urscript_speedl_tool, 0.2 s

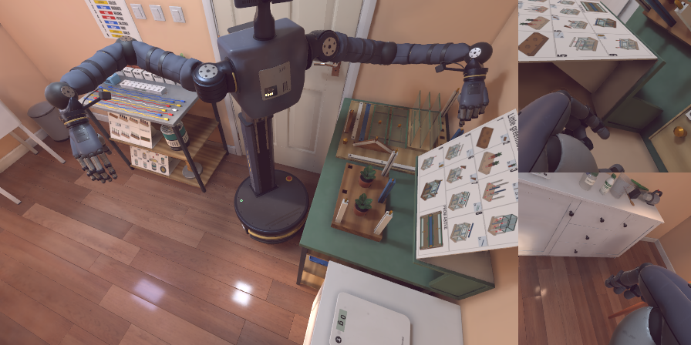R -517 555 497, 0 100 0, 45 0 -90, 96, tips 15 -12 123, 21 106 124, 4 106 125, -13 107 122, -28 104 102. L 705 658 716, 24 96 -11, 37 1 93, 19, tips 15 -23 124, 15 -71 126, 6 -43 74, -10 -40 66, -21 -39 59. Base. Camera 913, -6 79 61, 100 8 0

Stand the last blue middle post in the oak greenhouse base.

speedl(in_tool([0.000, 0.000, 0.000, 0.00, 0.00, 0.00]), a=5) # right
rq_move(0) # right
set_thumb([0.000, 0.000, 0.000]) # right
set_index([0.000, 0.000, 0.000]) # right
set_middle([0.000, 0.000, 0.000]) # right
set_ring([0.000, 0.000, 0.000]) # right
set_little([0.000, 0.000, 0.000]) # right
speedl(in_tool([-0.123, 0.158, 0.090, -0.02, -0.22, 0.01]), a=5) # left
rq_move(205) # left
set_thumb([0.000, 0.000, 0.000]) # left
set_index([0.000, 0.000, 0.000]) # left
set_middle([0.000, 0.000, 0.000]) # left
set_ring([0.000, 0.000, 0.000]) # left
set_little([0.000, 0.000, 0.000]) # left
set_base([0.000, 0.000, 0.00])
